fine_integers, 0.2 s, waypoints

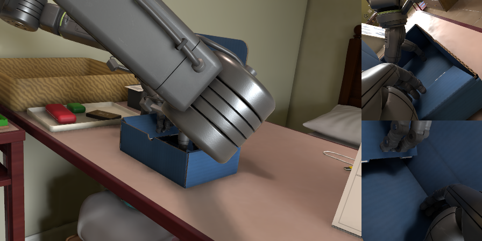R 516 -28 815, 0 0 -100, 92 39 0, 56, tips 13 9 105, 17 78 105, 4 77 105, -11 79 102, -23 80 90. L 505 108 860, 0 1 -100, -6 100 1, 47, tips 13 -9 104, 18 -69 105, 4 -69 105, -10 -69 102, -23 -71 92. Base. Camera -1 -614 1124, 61 74 -27, 79 -61 10
51552,-2754,81488,-17269,-26186,-13,5567,1287,940,10480,1724,7839,10509,359,7696,10482,-1065,7882,10214,-2313,7993,8985,50547,10810,86022,-970,31369,133,4666,1251,-933,10414,1800,-6864,10531,364,-6855,10503,-1048,-6909,10247,-2302,-7106,9176,0,0,0

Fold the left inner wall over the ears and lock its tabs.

51391,-2937,80795,-17304,-26241,17,6489,1272,61,10467,1723,7859,10507,342,7797,10505,-1062,7899,10213,-2308,7999,9003,50436,11381,85081,-965,31383,158,3496,1281,-1698,10408,1800,-6315,10531,386,-6831,10557,-1047,-6336,10248,-2299,-6372,9177,10,-1,-1
